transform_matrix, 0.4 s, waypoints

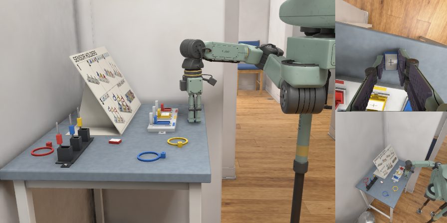R 489 -259 23, -1 0 -100, 11 99 0, 25. Base. Camera 869 892 369, -23 -94 -26, -97 24 -2
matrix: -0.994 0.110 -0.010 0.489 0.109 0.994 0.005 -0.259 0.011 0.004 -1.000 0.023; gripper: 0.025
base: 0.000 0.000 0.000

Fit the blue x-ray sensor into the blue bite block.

matrix: -0.994 0.109 -0.009 0.489 0.109 0.994 0.004 -0.259 0.009 0.003 -1.000 0.049; gripper: 0.019
